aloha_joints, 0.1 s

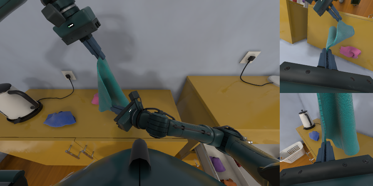R joints 41 23 -71 132 9 -56 40, 362 111 471, 53 79 -32, 83 -55 1, 3. L joints 107 45 -72 98 112 -95 -119, 448 141 665, 13 -36 -92, 2 93 -36, 3. Torso joints 427. Base. Head 0 43. Camera 112 0 798, 73 0 -68, 0 -100 0
[1.867, 0.782, -1.253, 1.712, 1.954, -1.662, -2.075, 0.02, 0.717, 0.396, -1.234, 2.295, 0.164, -0.972, 0.696, 0.02, 0.427, 0.000, 0.000, 0.000, -0.001, 0.752]

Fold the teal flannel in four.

[1.867, 0.782, -1.252, 1.712, 1.954, -1.662, -2.077, 0.00, 0.717, 0.396, -1.234, 2.296, 0.165, -0.973, 0.696, 0.00, 0.427, 0.000, 0.000, 0.000, 0.000, 0.752]
